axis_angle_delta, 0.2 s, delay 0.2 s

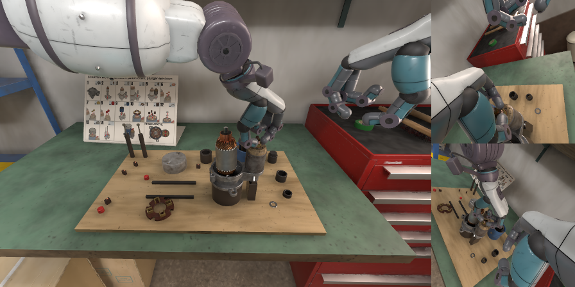R 570 -239 297, 0 0 -100, 84 54 0, 7, tips 24 39 134, 26 78 136, 9 54 93. L 652 -90 196, 0 7 -100, -61 79 5, 3, tips 24 -41 133, 27 -75 135, 9 -54 93. Base. Camera 256 2 437, 86 2 -52, 2 -100 0

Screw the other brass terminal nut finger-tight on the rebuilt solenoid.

right position: 0.0 0.0 0.0; thumb: 0.0 0.0 0.0; index: 0.0 0.0 0.0; middle: 0.0 0.0 0.0
left rotation: 0.00 0.08 -1.00 12.0; gripper: 0.0; thumb: 0.0 -0.6 0.0; index: 0.1 0.7 0.0; middle: 0.0 0.0 0.0
base: 0.0 0.0 0.0
